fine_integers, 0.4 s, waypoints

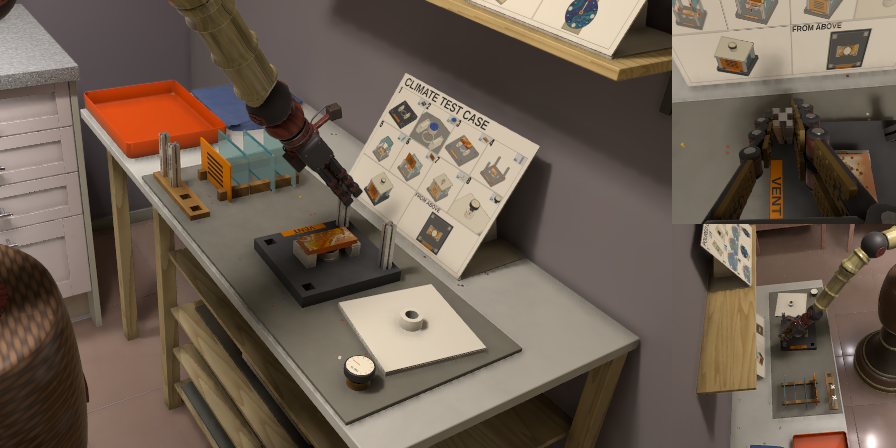R 783 276 116, 64 2 -77, 3 -100 -1, 18. Camera 86 -856 836, 44 73 -52, 88 -48 7
78327,27607,11627,-29385,-424,-10657,1796

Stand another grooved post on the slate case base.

78314,27622,11206,-29392,-424,-10642,1005
